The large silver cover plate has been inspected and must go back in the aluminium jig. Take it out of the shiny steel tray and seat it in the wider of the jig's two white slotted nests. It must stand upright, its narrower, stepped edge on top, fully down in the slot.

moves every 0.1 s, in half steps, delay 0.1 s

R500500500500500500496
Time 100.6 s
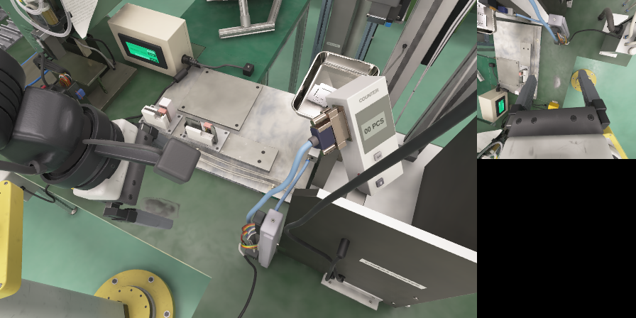C558 R479574287543590508485516402068

R505502507
R512508519
R522514536499502498500
R530520550497504497500
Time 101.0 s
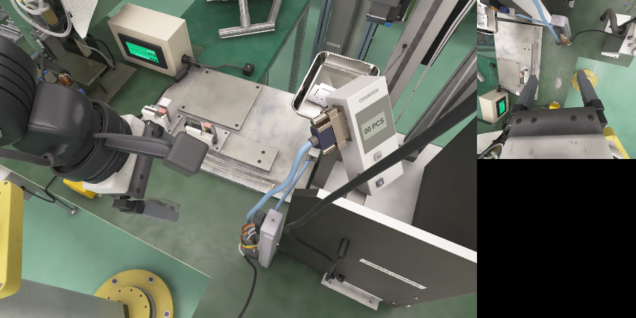C558 R480575290544590508485516402064

R531522554496506495500
R530520550495508493500
R528518547495508493500
R527518545495508493500
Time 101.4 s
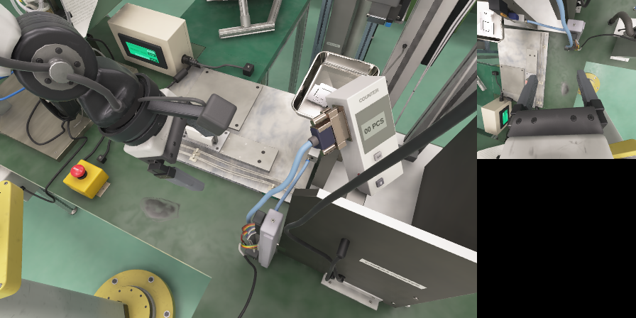C558 R487580301547588502481513403064

R527518545495510493500
R531520552495512493500
R536522561494512492500
R541526567494512490500
